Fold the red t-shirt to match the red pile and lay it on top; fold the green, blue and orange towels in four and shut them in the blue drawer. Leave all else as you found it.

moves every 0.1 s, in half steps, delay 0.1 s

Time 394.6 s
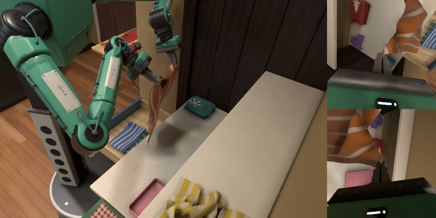C541 R498643454578561486560421489002e442642376 L514643487535592484416538538002e499590588

R498504498500484504500 L467502513503486508500
R498502496502482504500 L467502511503482508500
R499502492501482506500 L465504507503480508500
R501504488499480506500 L465504505503478508500
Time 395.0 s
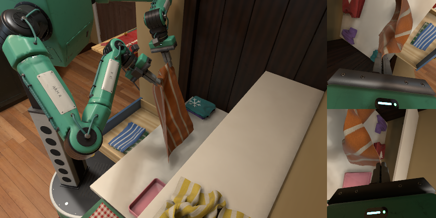C541 R498644453577564496564423496002e438639369 L507644489531595490409532527002e500591587

R503502484499478506500 L465502505501474508500e505500484
R505502484501478506500 L464502503501472508500
R505502484499476508500 L464502503501472508500
R505500484499476508500 L466502501501472508500
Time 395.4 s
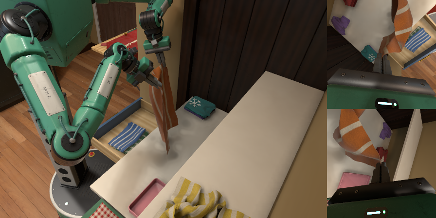C541 R499645449573568509567427508002e433633360 L500645490526596497404526508002e501592583

R507500485499476508500 L466500499501472506500
R509502487497476508500 L466500497499470506500
R509502487497476508500 L468502497499470506500
R511500491497476508500 L470502497499470508500
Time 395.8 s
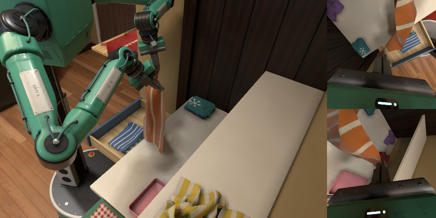C541 R502646446566572520569431521002e428625352 L493646489521598503403521486002e502595578

R513500493497476508500 L470502495499472506500
R514500495497476508500e501466484 L471502493497472506500
R517502494495476508500 L469500491497470506500
R518500496495474508500 L469500491497470506500e504494476
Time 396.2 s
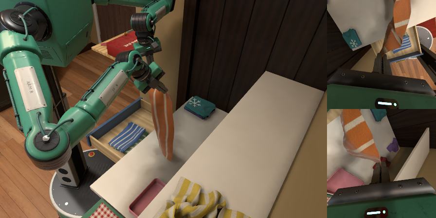C541 R505646444557577530568436536002e428619349 L487646487516599506408517465002e503598574

R522500498495474508500 L469502489497468506500e508478481
R524500498493474507500 L469500489498468504500e506488478
R526500498493474509500 L467500487498468504500
R526498500493474509500 L469500485495466506500
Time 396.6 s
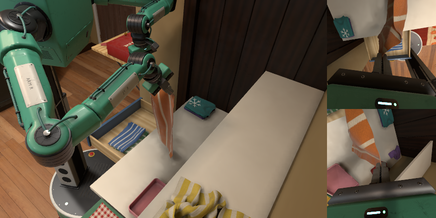C541 R511647443545581537563442551002e432614349 L480647484510599508419513443002e504596568

R528498503493474507500 L469502485496466504500
R530498503491474507500 L469502483496466504500
R530498503491476505500 L471500483496468504500e502498478
R518500504494486503500 L483498490498480502500e503486486
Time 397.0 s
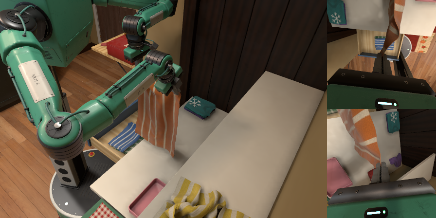C541 R518647443533586540555449566002e439612353 L474647480505600507436509424002e504598563

hold
R496498502
hold
hold
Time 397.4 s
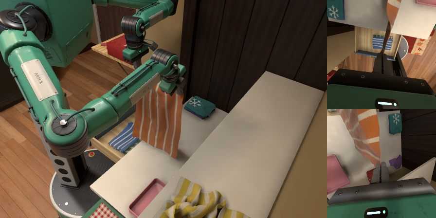C541 R519647443532586539554450567002e440611353 L473647480505600506438508422002e504597563

R500498502500498500500
hold
hold
hold
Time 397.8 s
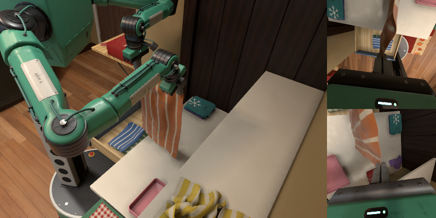C541 R519647443531586540553450568002e440612353 L474647480505600506438508422002e504597563

hold
hold
hold
hold
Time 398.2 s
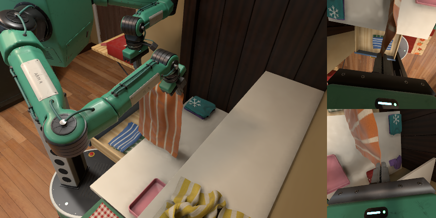C541 R519647443531586540553450568002e440611353 L473647480505600506438508422002e504597563

L498500502500498500500
hold
hold
hold
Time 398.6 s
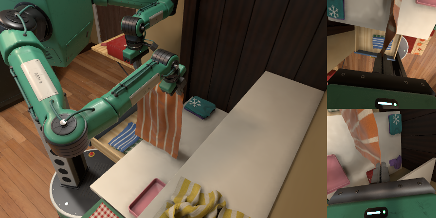C541 R519647443531586540554450568002e440611353 L473648480505600507438508422002e504597563

hold
hold
hold
hold
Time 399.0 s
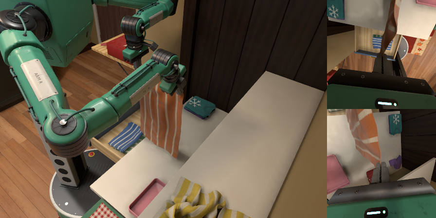C541 R519647443531586540554450568002e440611353 L473648480505600507438508422002e504597563

hold
hold
hold
hold
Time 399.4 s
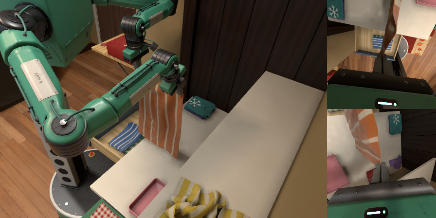C541 R519647443531586540554450568002e440611353 L473648480505600507438508422002e504597563

hold
hold
R502504498 L496508504
R507508495 L495516506
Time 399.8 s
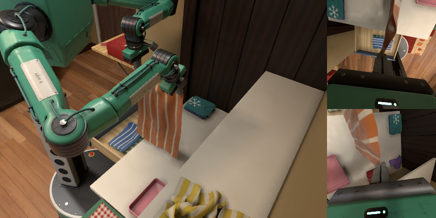C541 R520648442531586540553450568002e440612353 L473648480505600507438508422002e504598563

R504510496 L496518504
R502512500 L498516504
R504514504 L499516506
R505514509 L503516510500500498500
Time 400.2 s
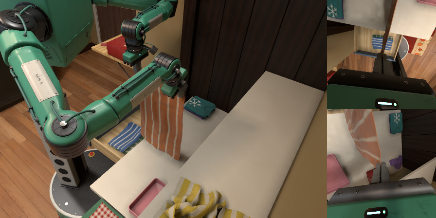C541 R521651442531586540554450568002e440613354 L473652480505600507438508422002e504600564

R508516517 L508518517
R512522523 L514522523502500498500
R519526530500502498500 L519526528504500496500
R523530532 L521530532504500496500
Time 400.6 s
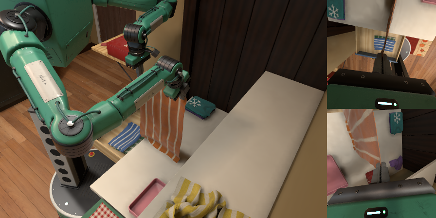C541 R524656446532586540554449567002e443616358 L477658484507599509438511422002e503602568

R523534534502500498500 L523534536504498496500
R525534538 L525538538507500495500
R527536539 L527538539507500495500
R529540539500500498500 L527540539504500496500
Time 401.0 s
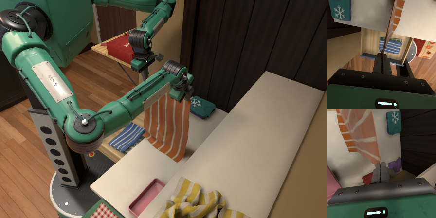C541 R530664454532586541553448567002e448621365 L483666492510599513439516423002e501604575

R527542539 L527542539504500496500
R526544541500500498500 L528546541505500494500
R528544541 L528546541505500494500e489506529
R529544539500500498500 L528544541505498494500e490504523
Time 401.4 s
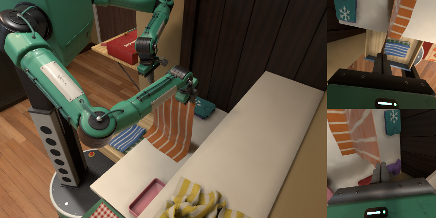C541 R537674462532585541553448567002e453626374 L489676501513598516439520423002e499606582

R529544539 L529544539507498495500
R528544541502500498500 L528546541507500495500
R530544541502500496500 L528546543507500495500
R530548543502500496500 L530548543507500495500
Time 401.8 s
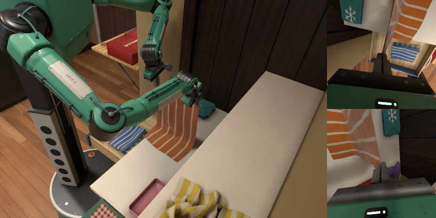C541 R544685471533584542552446566002e458631385 L496687510516596521440526424002e496608588

R530548543502500496500 L530550543507500495500
R532546541504502496500 L530548543507500495500
R531544539 L530546541507500495500e493506511
R527544537502500496500 L527544537507500495500
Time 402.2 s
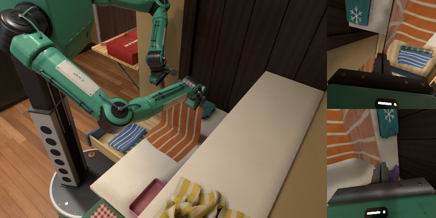C541 R552696481535583544552444565002e461635398 L504698519520595525441532426002e494611592

R523540532 L521540532505500494500
R518536526 L518538526505500494500
R514530521 L514532521
R511528515 L512528517502500498500
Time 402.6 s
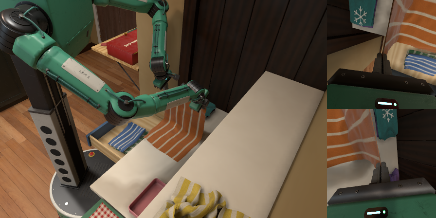C541 R557706488535582545551443564002e463638409 L509708526523593528442536427002e492614593

R505516509 L505516511502500498500
L500502502
hold
hold
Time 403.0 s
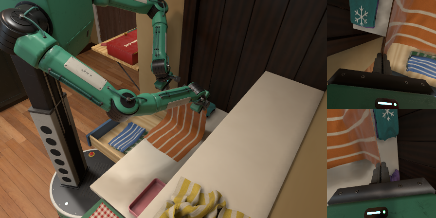C541 R558707488536582545551443564002e464639412 L510709527523593529442537427002e492615593

hold
hold
R498496496 L498498496
hold
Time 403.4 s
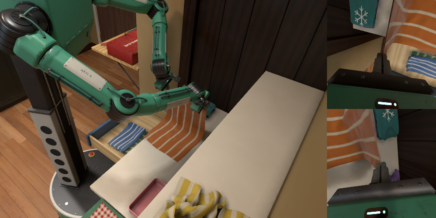C541 R558707488536582545551443564002e464638412 L510709526523593529442537427002e492615593

hold
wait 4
R498498498
hold
R495500493502500498500 L494500495
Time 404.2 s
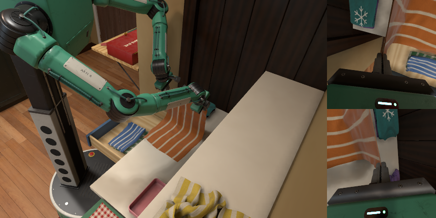C541 R558707488536582545551443564002e464638412 L510709526523593529442537427002e492615593

R482506480 L484504482504500496500
R471512467502500496500 L475508472509500493500
R468518459504500496500e476514456 L469512465509500493500e513520447
R468520459506500497500 L469516465509500493500
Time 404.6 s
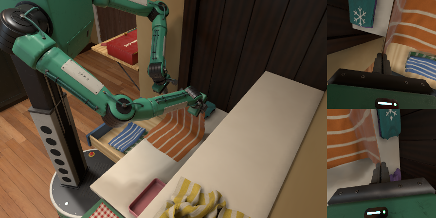C541 R553710482537580546550440563002e459641404 L505712521527591533444542429002e493618585

R467524461504500496500 L471520465511500493500
R466526461505500494500 L469524465511500493500
R464530458507500495500 L467528463509500493500
R462536456507500495500 L466534461509500493500
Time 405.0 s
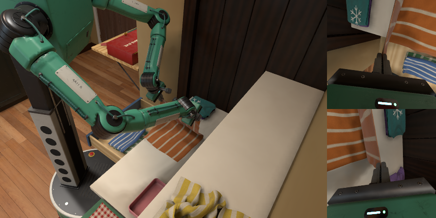C541 R546717473540577550548436560002e451646394 L499717513531586539446550432002e494625573

R462540456507500495500 L464540460511500493500
R464540458506500497500 L466540461511500491500
R464542458504500496500 L467542463509500491500e482540430
R466542461505500494500 L469544465509500493500e480536432
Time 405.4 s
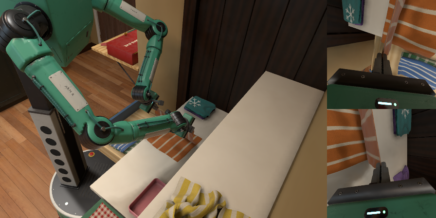C541 R538726464542574553546432558002e442650388 L492727505536581546450559436002e490635558

R465544463504500496500 L469544467509500493500
R465548465504500496500 L469546467509500493500
R469548465504500496500 L471548467507500495500
R469550467502500496500 L471550469506500497500
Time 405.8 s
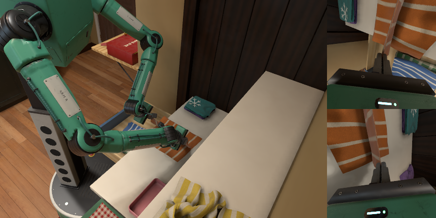C541 R531737455544571555544429555002e434655385 L486737497540576551453565440002e483644544

R471552469502500496500 L473552471504502496500
R473552471504500496500 L474552474502502496500
R476546476 L478546478502500496500e464526454
R482540482 L484538482
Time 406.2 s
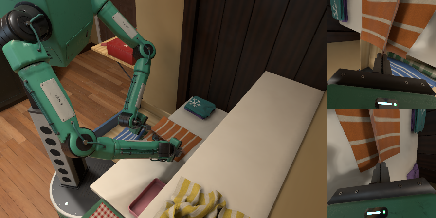C541 R525749448545568557542427554002e427661388 L480750490542573554455568443002e474652534

R487534487500500498500 L487532487502500498500
R489526489 L491524493
R494510497 L494510497
L498502502
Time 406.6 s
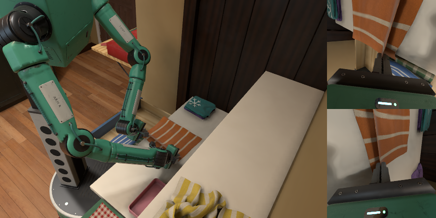C541 R523754446546568557542427553002e425664391 L479754488543572554455569443002e470655529

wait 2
L498498502
hold
R500498502 L498498504
R500498504
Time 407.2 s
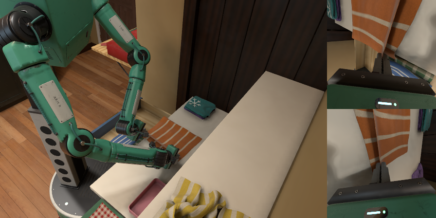C541 R523754446546568557542427554002e425664391 L478754488543572554455569443002e470655529

R500496504 L500500504
hold
hold
hold
R498494500500500500514 L496494502502500498514
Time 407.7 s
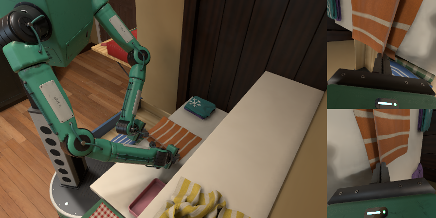C541 R523754447546568557542427554002e425664391 L479754489543572554455569443002e470655530

R496490500 L496490502500500500500
R496490500 L498490500
R496492500 L498492500
R491490493 L491492491
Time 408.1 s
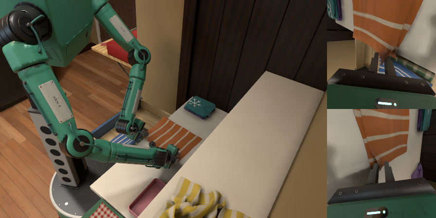C541 R523753446546568557542427554016e425663390 L478753488543573554455569443016e470655530

R483488484498500502500e499486472 L486490483498500502500
R476484476493500505500 L478484476493500505500
R477476472489500509504 L475476470489502507504
R475468470483504512500 L475468470483504512500
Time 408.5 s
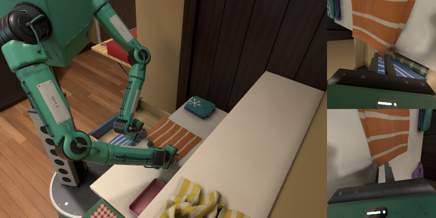C541 R519750442544571555544430556017e424658380 L475750484541575552453566441016e471654529

R473460471478506516500 L475462472478506516500e532476523
R482470482485506513500 L483472484485504511500
R492490495 L494490495496502504500
R496498502
